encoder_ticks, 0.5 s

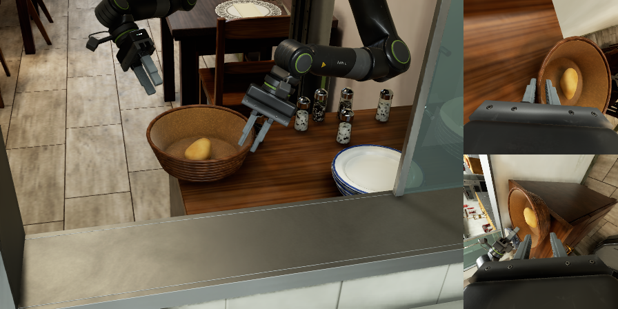R joints 49 -16 54 41 -82 22, 605 163 119, -2 77 -64, 0 -64 -77, 39. L joints 7 43 103 40 -73 -129, 535 427 64, 54 -3 -84, 54 -76 37, 19. Torso joints 880. Camera 1257 1207 750, -54 -63 -56, -77 64 3
2611,1866,2660,2509,1113,2301,39,2124,2532,3221,2505,1213,579,19,880

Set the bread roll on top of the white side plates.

2611,1866,2660,2509,1113,2301,39,2125,2526,3222,2509,1215,565,51,880
